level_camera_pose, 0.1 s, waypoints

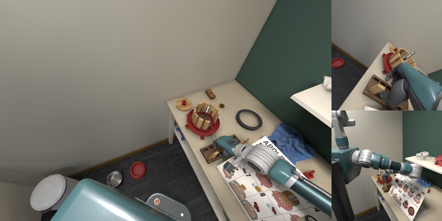R 253 621 218, 0 100 0, -38 -1 93, 17, tips 15 24 124, 15 70 125, 6 44 74, -10 40 66, -21 39 60. Base. Camera 763, 0 80 60, 100 0 0
R563655305500600500462499593017t500500500i500500500m500500500r500500500l500500500 B500500500

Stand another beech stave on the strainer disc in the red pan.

R563659305501600500464500593012t500504500i500497500r500500499
